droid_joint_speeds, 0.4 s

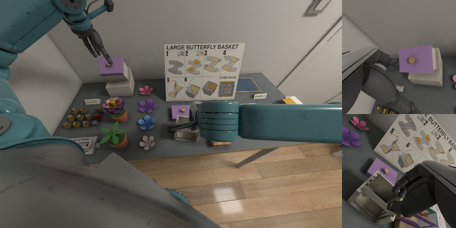R joints 102 5 -97 119 -131 83 -85, 394 87 145, 4 3 -100, 91 40 5, 19, tips 15 29 125, 22 64 126, 4 63 126. L joints 81 87 -46 118 64 -113 97, 408 509 284, 12 -9 -99, -22 -97 6, 96, tips 15 12 123, 21 -106 124, 4 -106 125. Torso joints 262. Base. Camera 150 39 509, 53 31 -79, 51 -86 0

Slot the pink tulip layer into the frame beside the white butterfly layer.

[0.06, 0.75, -0.05, 0.23, 0.12, -0.48, -0.64, 0.78, 0.000, 0.000, 0.000, 0.000, -0.002, -0.003, 0.000, 0.000, 0.000, 0.00, 0.01, 0.00, 0.00, 0.00, 0.01, 0.00, 0.00, 0.000, 0.000, 0.000, 0.000, 0.000, 0.000, 0.000, 0.000, 0.000, 0.000, 0.000, 0.000, 0.000]
